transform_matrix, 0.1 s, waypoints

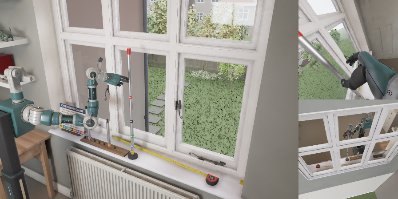R 485 -557 685, 89 -1 -45, -1 -100 1, 55, tips 15 12 124, 24 82 125, 6 82 125, -10 40 66, -21 39 60. Base. Camera -851 -1555 1233, 79 47 -39, 51 -86 -1
matrix: 0.453 -0.008 0.891 0.485 0.005 -1.000 -0.011 -0.557 0.891 0.009 -0.453 0.685; gripper: 0.055; thumb: 0.015 0.012 0.124; index: 0.024 0.082 0.125; middle: 0.006 0.082 0.125; ring: -0.010 0.040 0.066; little: -0.021 0.039 0.060
base: 0.000 0.000 0.000

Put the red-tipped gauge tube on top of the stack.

matrix: 0.466 -0.006 0.885 0.463 0.003 -1.000 -0.008 -0.558 0.885 0.006 -0.466 0.686; gripper: 0.060; thumb: 0.015 0.011 0.124; index: 0.024 0.083 0.125; middle: 0.006 0.083 0.125; ring: -0.010 0.040 0.065; little: -0.022 0.039 0.059
